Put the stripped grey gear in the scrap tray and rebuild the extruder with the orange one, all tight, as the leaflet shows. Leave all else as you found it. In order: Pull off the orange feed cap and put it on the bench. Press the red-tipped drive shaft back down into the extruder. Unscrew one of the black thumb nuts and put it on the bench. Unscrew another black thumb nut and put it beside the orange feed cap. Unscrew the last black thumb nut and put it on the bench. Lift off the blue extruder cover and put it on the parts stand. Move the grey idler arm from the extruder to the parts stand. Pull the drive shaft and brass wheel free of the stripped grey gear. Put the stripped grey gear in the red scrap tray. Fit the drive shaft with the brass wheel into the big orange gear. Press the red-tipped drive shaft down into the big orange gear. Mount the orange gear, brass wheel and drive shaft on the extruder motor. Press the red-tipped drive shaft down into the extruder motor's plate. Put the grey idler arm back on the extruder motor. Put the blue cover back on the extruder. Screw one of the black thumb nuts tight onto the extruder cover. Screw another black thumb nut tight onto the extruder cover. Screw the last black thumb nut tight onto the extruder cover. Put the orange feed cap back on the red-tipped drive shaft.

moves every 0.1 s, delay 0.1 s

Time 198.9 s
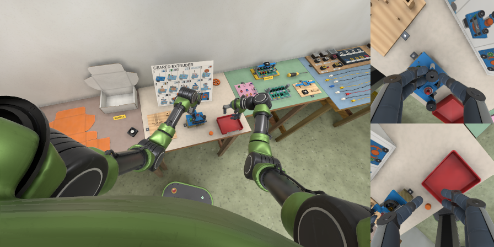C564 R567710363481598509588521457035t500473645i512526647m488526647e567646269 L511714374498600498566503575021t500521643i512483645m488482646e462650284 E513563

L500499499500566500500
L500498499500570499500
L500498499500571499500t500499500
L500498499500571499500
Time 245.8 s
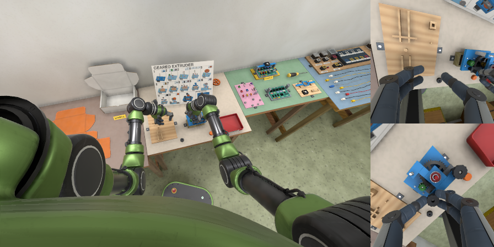C564 R512714358506600499595494470015t500483644i512514645m488516646e545646269 L469709353524597506594476523034t500526646i512476646m488475646e446657259 E513563

R501499497499429501500t500514494i500490496
R501499497499429501500
R502498497499429500500t500513495
R502498497499429500500
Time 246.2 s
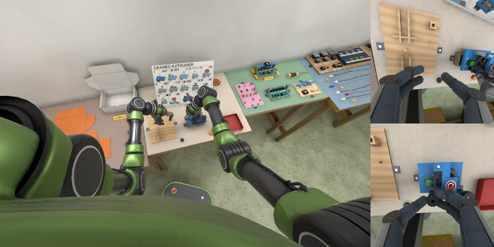C564 R512714358504600503592495539015t500483644i512514645m488516646e544641279 L469709353524597506594476523034t500526646i512476646m488475646e446657259 E513563

R503499497499429500500
R503499497499429499500i500492497m500489496
R503498498499429499500
R503498498499429499500
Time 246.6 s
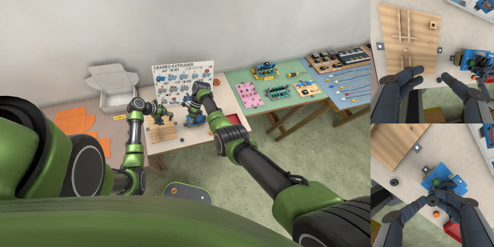C564 R512714358501600505526495596015t500483644i512514645m488515646e537628293 L469709353524597506594476523034t500526646i512476646m488475646e446657259 E513563

R504498498499429499500
R504499498500429499500
R504499498500429498500
R503499498501430498500
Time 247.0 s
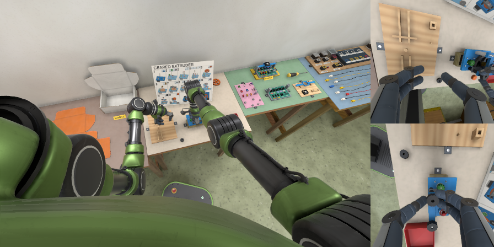C564 R512714358496600504449495586015t500483644i512514645m488515646e531624295 L469709353524597506594476523034t500526646i512476646m488475646e446657259 E513563

R503499499501430498500
R503499499500430499500
R502499499500430499500
R502499499500430499500
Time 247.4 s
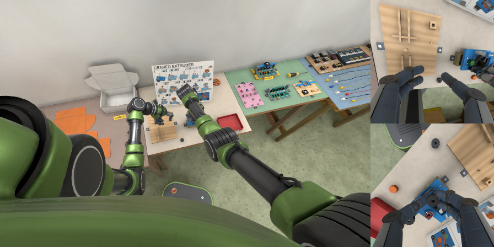C564 R513714358495600501403494523015t500483644i512514645m488515646e531634285 L469709353524597506594476523034t500526646i512476646m488475646e446657260 E513563

R501499499501429499500
R501499499501429499500
R501499499501429499500
R501499499501430499500t500512496m500490496
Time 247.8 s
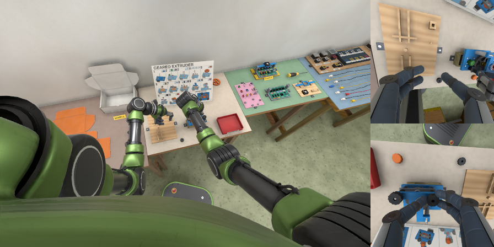C564 R513714358495600498411495454015t500483644i512514645m488515646e533641275 L469709353524597506594476523034t500526646i512476646m488475646e446657259 E513563

R501499500501430499500
R500499500501430500500
R500499500501431500500
R500498500501438500500t500511496
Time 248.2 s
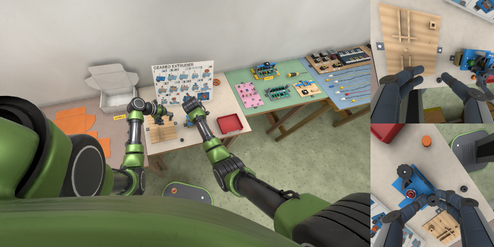C564 R512714358499600495481494402015t500483644i512514645m488516646e540649263 L469709353524597506594476523034t500526646i512476646m488475646e446657260 E513563

R501497500502457500500
R501496499502477500500i500492497
R501497499501491500500t500510496i500493497m500491496
Rt500506498i500495498m500493497
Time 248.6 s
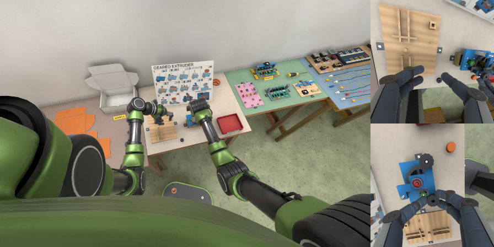C564 R512713359501600496518496402015t500483644i512514645m488516646e542650261 L469709353524597506594476523034t500526646i512476646m488475646e446657260 E513563

Rm500493498
Rt500508498i500494498
Rt500509497m500491497
hold
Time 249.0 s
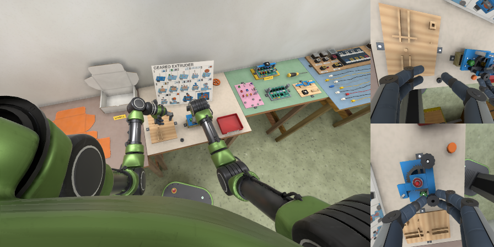C564 R512713359501600496519496402016t500483645i512514645m488516646e543650262 L469709353524597506594476523034t500526646i512476646m488475646e446657259 E513563

Rt500508497m500492497
hold
hold
R501495498
R501491498500504500500
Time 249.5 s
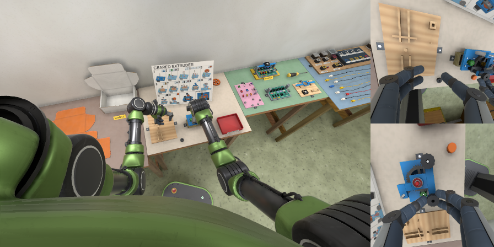C564 R512713359501600496519496402015t500483645i512514645m488516646e543650262 L469709353524597506594476523034t500526646i512476646m488475646e446657260 E513563

R501491498500522500500
R501494498500543500500
R501497499500560500500
R502498500501568500500
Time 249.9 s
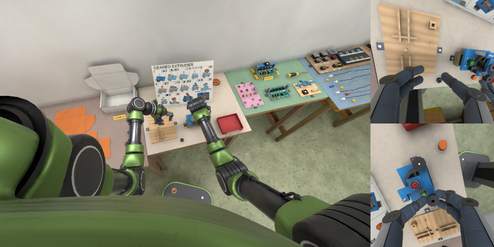C564 R512711358499600495482495402015t500483645i512514645m488516646e540649263 L469709353524597506594476523034t500526646i512476646m488475646e446657260 E513563

R501499500501570500500t500509497i500493498m500491497
R501498500501571500500t500511496i500492497m500490496
R501498499501570500500
R501498499500570499500
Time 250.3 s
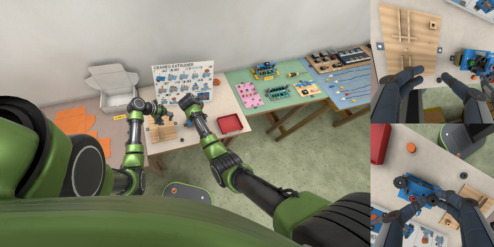C564 R513711358496600497423495437015t500483644i512514645m488516646e536646268 L469709353524597506594476523034t500526646i512476646m488475646e446657259 E513563

R501498498500570499500
R501498498500570499500
R502498498500570500500
R502498498500570500500
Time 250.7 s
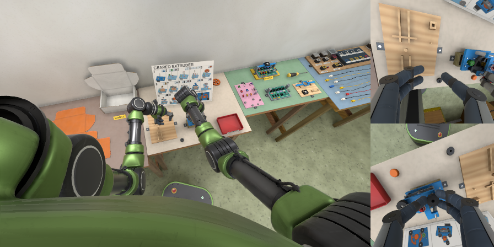C564 R513711358495600502402495521015t500483644i512514645m488516646e531635282 L469709353524597506594476523034t500526646i512476646m488475646e446657259 E513563

R502498498499570500500
R501498497499570500500
R501498498499570500500
R501498497499570500500
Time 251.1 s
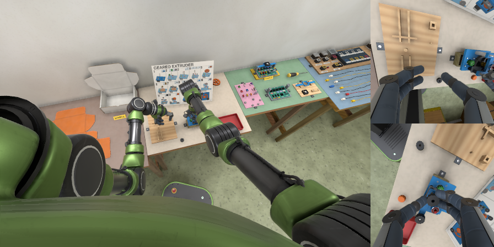C564 R512711358497600504439495579015t500483644i512514645m488516646e531628290 L469709353524597506594476523034t500526646i512476646m488475646e446657259 E513563

R501498498500570500500
R500498498500570500500
R500498498500570501500
R500498497500567501500
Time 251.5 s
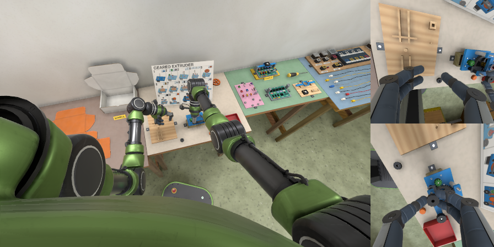C564 R512710358502600505514494599015t500483644i512514645m488516646e535627293 L469709353524597506594476523034t500526646i512476646m488475646e446657259 E513563

R500498497499549501500
R500498497499527501500
Rt500509497i500493497m500492497
Rt500507498i500495498m500494498
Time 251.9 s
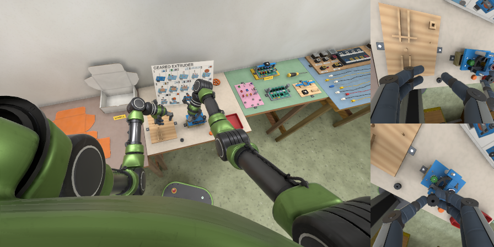C564 R512710358503600503561495579015t500483644i512514645m488516646e540634288 L469709353524597506594476523034t500526646i512476646m488475646e446657259 E513563

hold
Rm500493498
R507498494501501500500t500507498m500494498
R517497485500503501500
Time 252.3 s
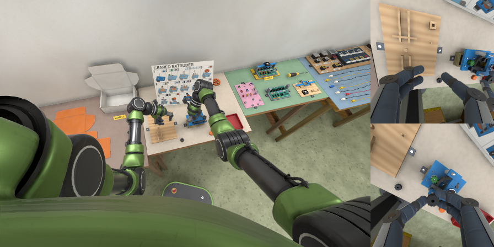C564 R512710357503600503562496578016t500482645i512514645m488516646e540634287 L469709353524597506594476523034t500526646i512476646m488475646e446657259 E513563

R529496473500508501500t500506498i500496498
R541497462500514501500m500495498
R542508460500519501500m500494498
R535528467499522501500t500507498i500495499
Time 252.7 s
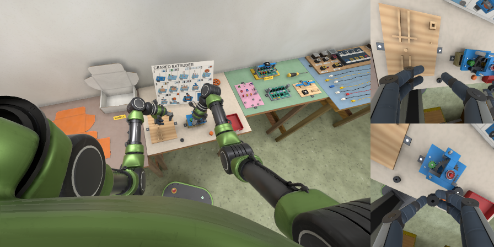C564 R523710347502600503572496570016t500482645i512514645m488516646e547645272 L469709353524597506594476523034t500526646i512476646m488475646e446657259 E513563

R523547478499522501500t500508497i500494498m500493497
R512558489499522501500t500505498i500496499m500495498
R505558495499520501500m500495499
R502551498499517500500t500506498m500494498
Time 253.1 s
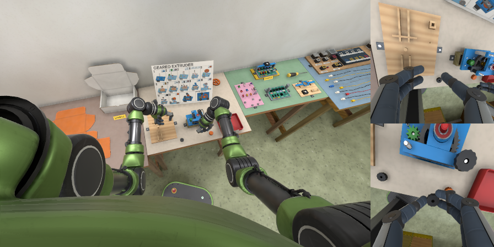C564 R529726342501600501587498550016t500482645i512514645m488516646e550648267 L469709353524597506594476523034t500526646i512476646m488475646e446657260 E513563

R501540499500512500500t500507498i500495498m500493498
R500529498t500508498i500494498
R500518498501503500500t500504499i500497499m500496499
Rt500499500i500500501m500501500
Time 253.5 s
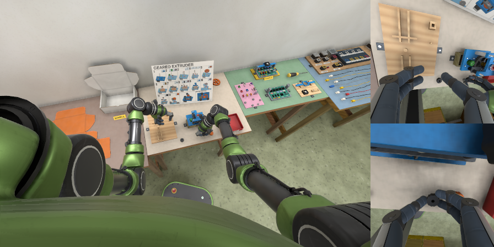C564 R529737342502600501592498540016t500482645i512514645m488516646e551647269 L469709353524597506594476523034t500526646i512476646m488475646e446657259 E513563

Rt500498500i500502500m500502500
Rt500497500i500503500m500503500
Rt500496500i500504500m500504500
Rt500495500i500506500m500506500
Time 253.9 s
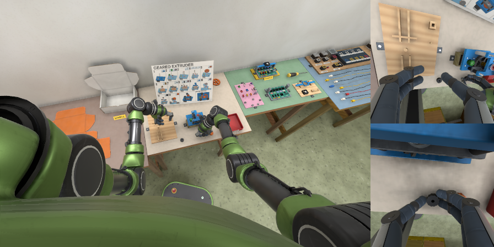C564 R529739342502600501592498540022t500479645i512517646m488519646e551647270 L469709353524597506594476523034t500526646i512476646m488475646e446657259 E513563

Ri500506500
Ri500505500
Ri500503501
Rt500499500i500502501m500501500
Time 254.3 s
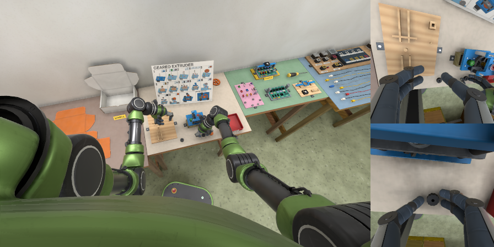C564 R529739342502600501592498540031t500475645i512523646m488524646e550647270 L469709353524597506594476523034t500526646i512476646m488475646e446657259 E513563

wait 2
R501500499
R501501499
R500502499
R500501499
hold
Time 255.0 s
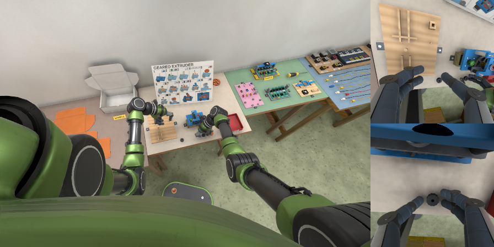C564 R529739342502600501592498540032t500475645i512524647m488524647e551646270 L469709353524597506594476523034t500526646i512476646m488475646e446657260 E513563

Rt500499501
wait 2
R500488499500502501500 L510497500502507502500t500497499i500501500m500501500
R500475499501505501500 L520496502503514503500t500492498i500504499m500504499
R501460499501510502500 L529496503504520505500t500496499i500501500m500501500
R502452499502515504500 L533497504504522505500t500493498i500505499m500505499
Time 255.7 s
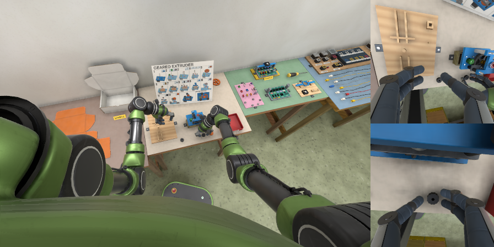C564 R529735342501600501593499537033t500474646i512524647m488524647e551649266 L473709353522597506596477514028t500522645i512478646m488477646e447657262 E513563

R504447499502519505500 L534498503504523505500t500503501i500499501m500500501
R508446502501521506500 L534498504504523505500
R518451508501522506500 L534498504504523505500m500498501
R529459515501522506500 L534499505504523505500
